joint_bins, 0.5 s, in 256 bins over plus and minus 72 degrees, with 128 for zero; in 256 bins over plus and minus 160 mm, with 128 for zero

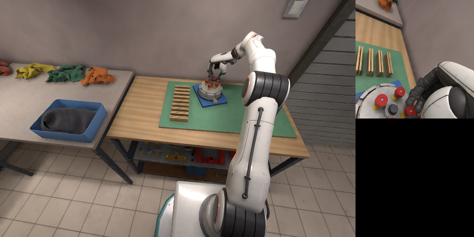R joints 11 49 53 17 75 -97, 821 -10 896, 2 2 -100, 62 79 2, 14, tips 20 46 176, 33 82 178, 8 80 177, -14 58 81, -31 59 73. Torso joints 406. Base. Head 5 52. Camera 18 162 1465, 61 5 -79, 9 -100 0

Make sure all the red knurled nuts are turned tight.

124 112 155 131 89 173 1 128 128 128 128 128 128 128 128 128 128 129 127 128 128 128 128 128 128 128 128 128
